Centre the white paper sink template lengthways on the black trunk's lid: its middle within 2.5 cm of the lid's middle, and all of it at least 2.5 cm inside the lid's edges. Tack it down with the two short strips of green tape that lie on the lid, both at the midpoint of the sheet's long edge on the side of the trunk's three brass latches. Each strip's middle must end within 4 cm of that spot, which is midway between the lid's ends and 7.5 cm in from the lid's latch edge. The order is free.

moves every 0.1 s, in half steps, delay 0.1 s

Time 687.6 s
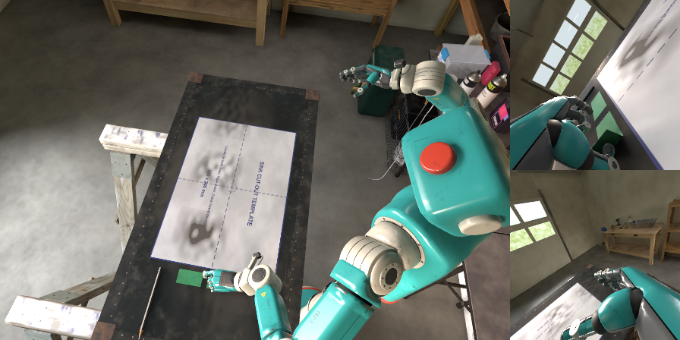C558 R561637396414542472474511596063t510492581i514569582m503570583r492570580l481569568e638655389 L487720303469595504594531486027t510494572i510444573m504472549r493474544l486474539e529667253

L514498497t501485497i502514496m500500498r500500499l500500499
L508500497500500497500t501495499i501505500m500499500r500499500l500500501
L506502497499500496500i500503501l500500501
L504502499499500496500t501498501i500501502m500500501l500500501
L504502499500500497500
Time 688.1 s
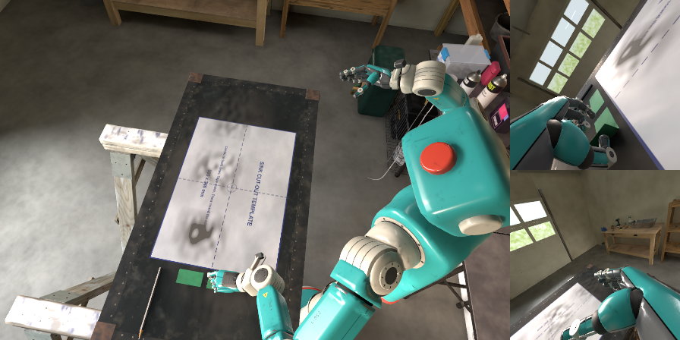C558 R561637396414542472474511596063t510492581i514569582m503570583r492570580l481569568e638655389 L489721302472596504595528486016t511487571i511452573m504471549r493473544l486474540e529666253

L506502497500500497500i500505500r500501500
L508502497500500497500t500496500i500504500
L508500497500500497500t500497500i500505500
L508502497500500497500i501505500
L507502498500500497500t500498500i501505500
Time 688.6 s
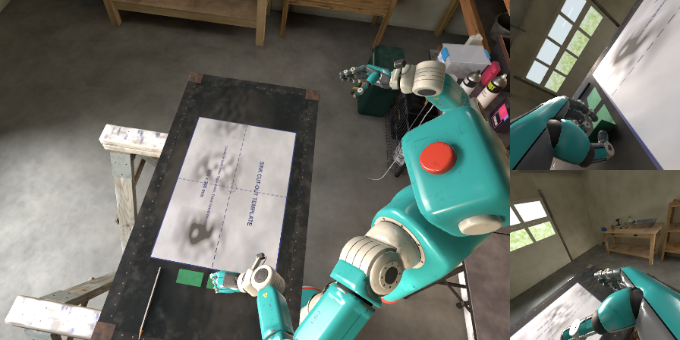C558 R561637396414542472474511596063t510492581i514569582m503570583r492570580l481569568e638655389 L491722302475597504596525486006t511481572i512459573m504472549r493474544l486474540e529666253

L508500500500500497500t500498500i501505500
L510500498500500497500t500497500i500505500
L506500497500500497500t500497500i500505500
Lt500496500i500504500
Lt500496500
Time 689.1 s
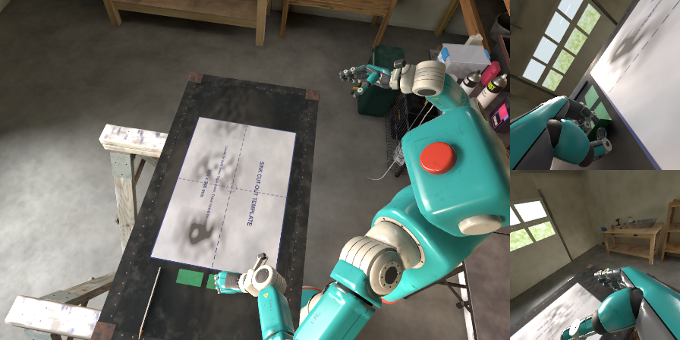C558 R561637396414542472474511596063t510492581i514569582m503570583r492570580l481569568e638655389 L492722302478597503596522486000t511478572i512465573m504472549r493474544l486474540e529666253

Lt500496500
L504496499t500495499
L503492500t502490493i503510492m500500499r500500499l500500499
L501486499500500506500t504481484i505518481m500500498r500500498l500500498
L503480497502500513500t506476475i507521472m500500498l501500498e501496496
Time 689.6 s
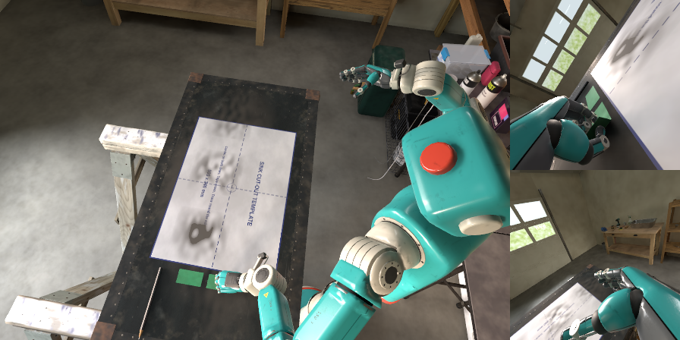C558 R561637396414542472474511596063t510492581i514569582m503570583r492570580l481569568e638655389 L492721302476597503596524486000t511475572i513467573m504471548r494474543l486474539e529665252

L508472497502500518500t506476477i507521474m500500498r500500498e507496493
L514462497503500523500t506476477i507522473m500500498r500500498l501500498e513496490
L518454495503500525500m500500498e517498488
L518454495503500525500i507523472m500500498r500500498e517498488
L511470497503500517500m500500498r500500498l500500498
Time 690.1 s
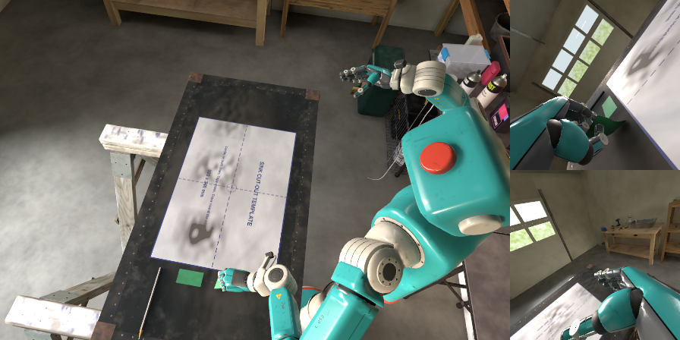C558 R561637396414542472474510596063t510492581i514569582m503570583r492570580l481569568e638655389 L494712302460591505590541487000t511473572i513466573m504471545r494474540l486474537e532664250

L504488499
hold
Li507523471m500500498r500499499
hold
hold
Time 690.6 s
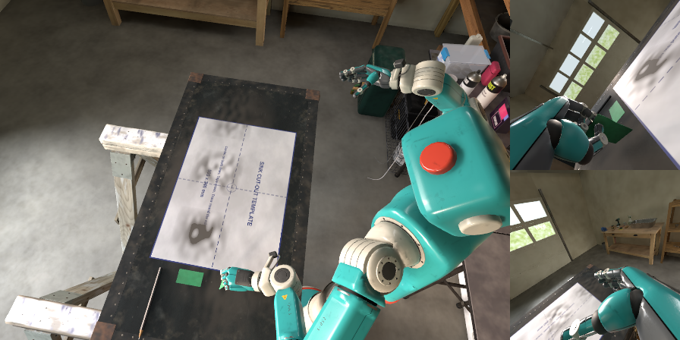C558 R561637396414542472474511596063t510492581i514569582m503570583r492570580l481569568e638655389 L494709302455589507588545487000t511473572i513466573m504471542r494473538l486474535e533664249

hold
L504498499
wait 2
L503500497
hold
L517492514500498506500
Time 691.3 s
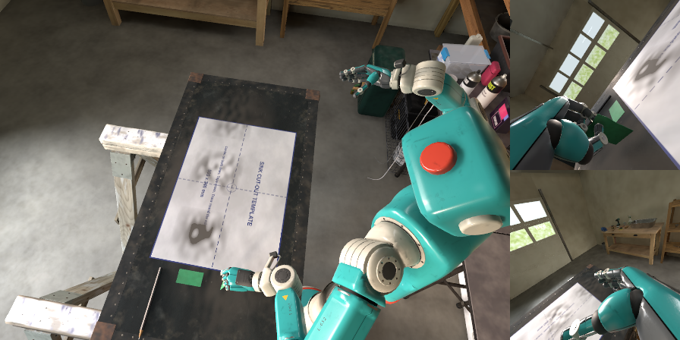C558 R561637396414542472474511596063t510492581i514569582m503570583r492570580l481569568e638655389 L495709302455589507588545487000t511472572i513466573m504471542r494473538l486474535e534664249

L545480543500496514500
L561476570502494521500
L561480587503494523500
L557488597503496523500
L554492599503496523500t505479479m500499499r500499499l500499499
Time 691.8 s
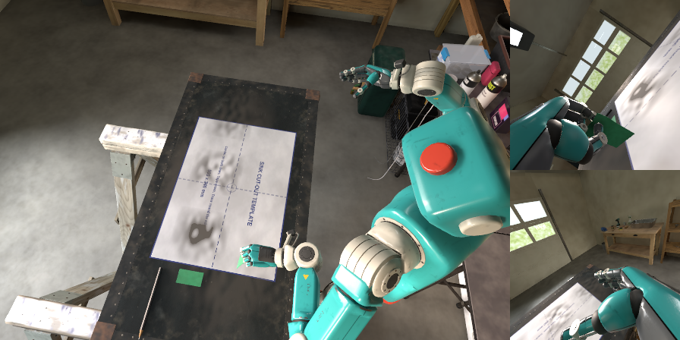C558 R561637396414542472474511596063t510492581i514569582m503570583r492570580l481569568e638655389 L507705320440580505579560492000t511472571i513466573m504471542r494473538l486474535e540686263

L550496598503496523500
L548498597503498520500e534548608
L547500598502498507500i508524469e530532607
L543500597501500490500
L540504597500500480500
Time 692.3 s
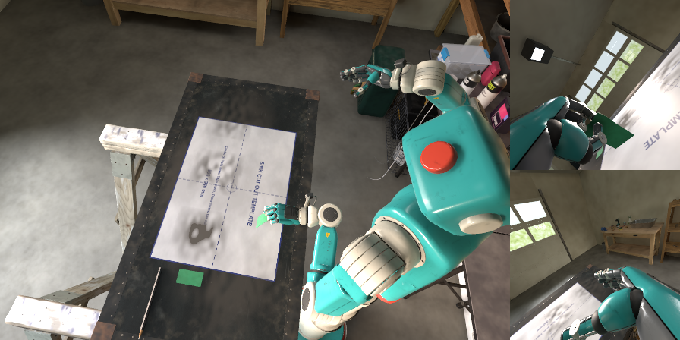C558 R562637396414542472474511596063t510492581i514569582m503570583r492570580l481569568e638655389 L519704344431573504572569495000t511471571i512465573m504470541r494472537l486473534e549698286

L540508597498500476500
L538520593500502475500e522484596
L535536584500502475500e502476588
L525542558500500475500e493476565
L516540524500500475500e491484533
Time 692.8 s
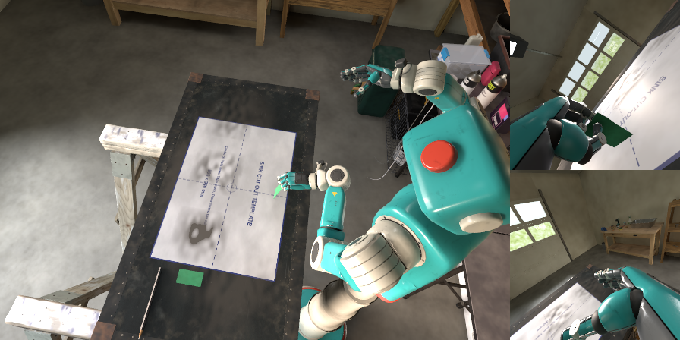C558 R562638396414542472474511596063t510492581i514569582m503570583r492570580l481569568e638655389 L530712371450587503587550494000t510471571i512465573m504470541r494472537l486473534e555694315

L513538501499500469500t507480481r499499500l500499500e490494510
L513534493498500465500e489498503
L514528491498500462500e487498502
L513524493498500462500e487496502
L507518496498500465500t503488492i504517487e483494503
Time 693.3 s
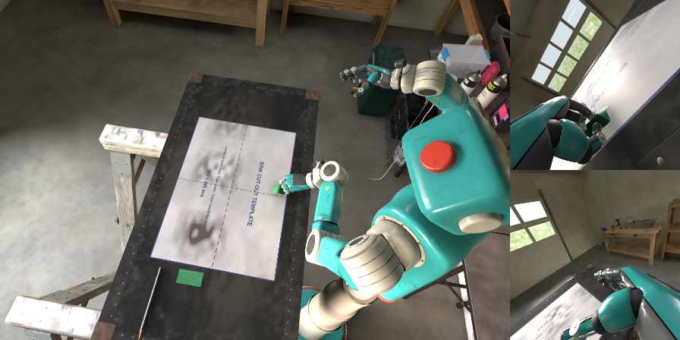C558 R562637396414542472474511596063t510492581i514569582m503570583r492570580l481569568e638655389 L534721371480598501598520493000t510471571i512465573m504470541r493471537l486472534e552694315

L500510497499500466500t499500500i500501500e476494505
L493504496498500468500t500502500i500498500e476494505
L491500494497500469500t500504500i500495500
L491502497498500473500t500500499i500498500
L494504500500500475500t500502500i500497500
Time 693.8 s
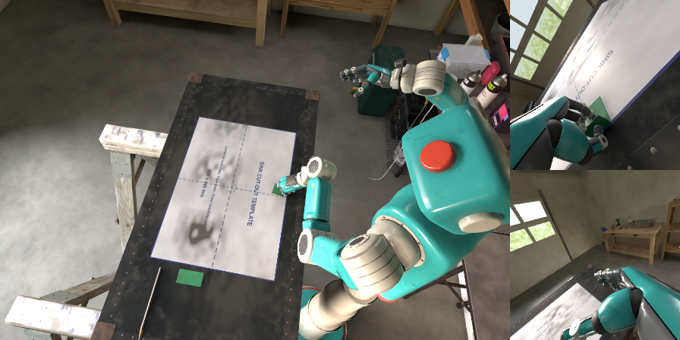C558 R562638396414542472474511596063t510492581i514569582m503570583r492570580l481569568e638655389 L534722371506600499600494493000t510474571i512463573m504470541r493471537l486472534e548693316

L499506499500500480500t500512501i499490500m500501503r500500501l500500501
Lt501516502m500502503r501502503l500501503
L504504496t501514501i498490500m500501506r500501502
L507502496500500503500t500508500i498494500r500502503l501502503
L508502494500500506500t499506500i498491500m500500506
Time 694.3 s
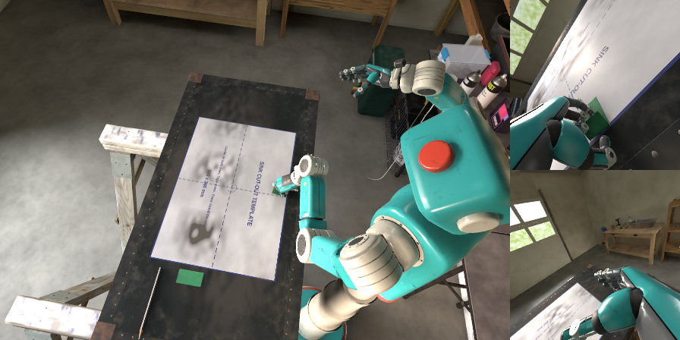C558 R561637396414542472474511596063t510492581i514569582m503570583r492570580l481569568e638655389 L534723371517599499598483493017t510489572i511452572m504471546r493473540l486473537e548692316

L508502494500500506500i498491500m500500503r500501502l501501502
L506500494t500506500i499489500l500500501
L503500494500500503500i499490500r500500501l500500501
L504500496t500506501i499487501r500500501
L507498496i499489501r500500501l500500501
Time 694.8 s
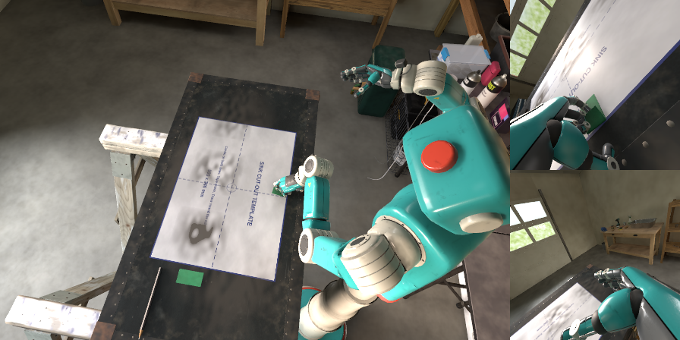C558 R562637396414542472474511596063t510492581i514569582m503570583r492570580l481569568e638655389 L536723371514599499599486493029t510495572i510442571m504471549r493474542l486474539e548692316

L507498496t500505503i500487503r500500501
L507498496t501504502i500489503e494498503
L506498494t501505504i501487504e494496503
L504500496t500504502i501490503
L503502494i502493502
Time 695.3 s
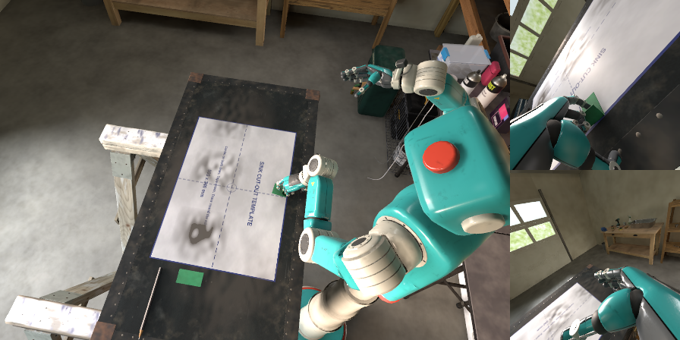C558 R562637396414542472474510596063t510492581i514569582m503570583r492570580l481569568e637655389 L538721371513599499599487493042t510503577i509430577m504471549r493474543l486474539e548692317

Li502496501
Li502498500
Li502499500
L499506496i502500500
hold
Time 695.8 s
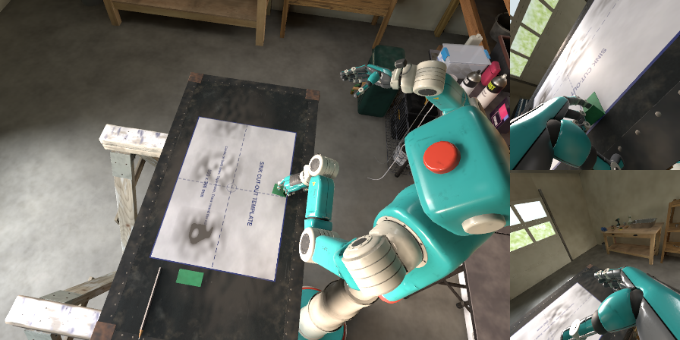C558 R562638396414542472474511596063t510492581i514569582m503570583r492570580l481569568e637655389 L538721371513599499599487493044t510504577i510430578m504471549r493474543l486474539e548692317

Li501501501
L500498497i501501501
L501488496i501502501
L494484497500500503500t500496497i500507497
L484490496502500510500
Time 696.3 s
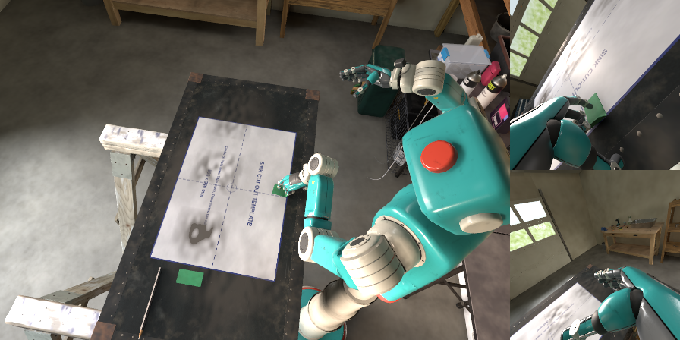C558 R561638396414542472474511596063t510492581i514569582m503570583r492570580l481569568e637655389 L538720371513599499599487493043t510504577i511432578m504471549r493474543l486474539e548692317

L480498498502500516500t500495496i499505496
L483502497502500516500t500495498i500504497
L490502496502500513500t500495500i500505500
L496500496t501484499i502517497m500500498r500499499l500500499
Lt500495500i500505499m500500499r500499500
